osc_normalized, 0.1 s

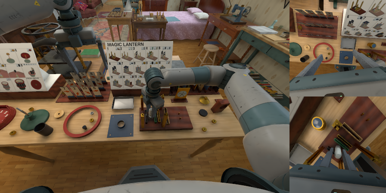R 459 -67 73, 0 0 -100, -87 -49 0, 38. L 584 219 308, 0 0 -100, 18 -98 0, 128. Base. Camera 134 -5 608, 65 -5 -76, -8 -100 0

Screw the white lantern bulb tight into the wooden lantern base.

[-0.002, 0.002, -0.004, 0.010, -0.013, 0.092, 0.40, 0.000, 0.000, 0.000, 0.000, 0.000, 0.000, -1.00, 0.000, 0.000, 0.000]
